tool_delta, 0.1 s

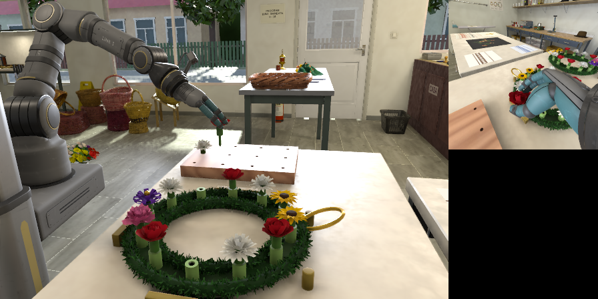R -17 173 756, 63 75 19, 28 0 -96, 34, tips 13 15 104, 18 62 105, 4 63 105. Base. Camera 317, -1 31 95, 100 3 0

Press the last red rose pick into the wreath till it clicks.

R465545475499500501485t501512498i500493499m500495499 B500500500
